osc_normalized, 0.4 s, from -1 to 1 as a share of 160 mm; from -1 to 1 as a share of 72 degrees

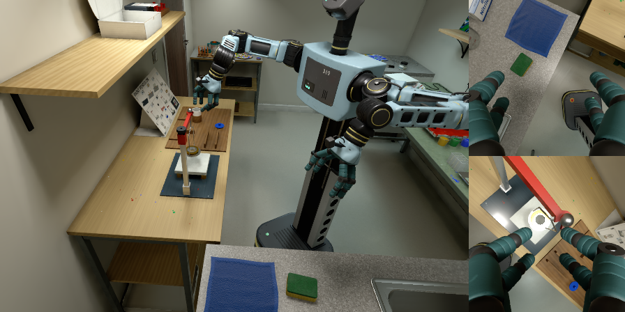R 548 -197 366, 37 -16 -91, 30 -91 28, 32, tips 19 -25 131, 19 24 131, -19 24 131, -19 -24 131. L 402 389 374, 42 -3 -91, -9 -100 0, 99, tips 19 58 131, 19 -57 131, -19 -58 131, -19 58 131. Base. Camera 909 777 886, -38 -70 -60, -89 45 4

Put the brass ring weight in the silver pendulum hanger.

[0.077, -0.070, -0.002, 0.123, -0.049, -0.193, 0.40, 0.000, 0.000, 0.000, 0.000, 0.000, 0.000, 0.000, 0.000, 0.000, 0.000, 0.000, 0.000, 0.000, 0.000, 0.000, 0.000, 0.000, 0.000, -0.79, 0.000, 0.000, 0.000, 0.000, 0.000, 0.000, 0.000, 0.000, 0.000, 0.000, 0.000, 0.000, 0.000, 0.000, 0.000]
